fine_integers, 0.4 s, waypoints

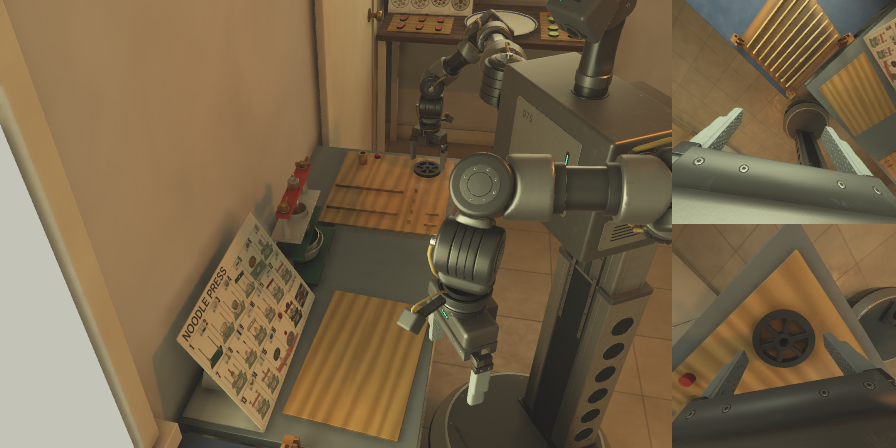R 25 -711 45, 0 0 -100, -52 85 0, 105. L 517 391 472, 0 0 -100, 0 -100 0, 110. Base. Camera 831 888 1168, -22 -76 -61, -95 31 -4
2518,-71108,4518,8477,-30243,31,10487,51674,39091,47155,-31414,0,5,11000,0,0,0

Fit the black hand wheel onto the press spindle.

2309,-71237,2349,8466,-30307,8,10487,51692,39110,47146,-31418,0,6,11000,3,-10,-6
